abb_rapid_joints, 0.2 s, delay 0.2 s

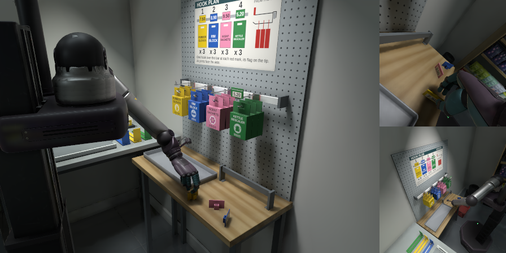R joints -83 103 -42 85 32 35 112, 401 159 48, 5 -11 -99, 39 -91 12, 16, tips 15 31 124, 24 62 125, 7 62 125, -10 40 66, -21 39 59. Torso joints 913. Base. Camera 84 -668 606, 34 89 -31, 93 -35 0
MoveAbsJ [-82.7,103.3,-42.5,85.1,32.3,35.4,111.6], vmax, fine, tool0;
g_MoveTo 16.0;
Set_thumb [15.4,31.3,124.0];
Set_index [24.2,62.4,125.4];
Set_middle [6.7,62.1,124.9];
Set_ring [-9.6,40.1,66.0];
Set_little [-21.2,38.7,59.3];
Set_torso [912.6];
Set_base [0.0,0.0,0.0];

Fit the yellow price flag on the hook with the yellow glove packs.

MoveAbsJ [-82.1,104.9,-42.1,83.0,32.3,35.6,112.3], vmax, fine, tool0;
Set_thumb [15.4,31.4,124.0];
Set_index [24.2,62.5,125.3];
Set_middle [6.8,62.8,125.0];
Set_ring [-9.6,40.0,66.0];
Set_little [-21.0,38.7,59.4];
Set_base [-0.1,0.1,0.0];
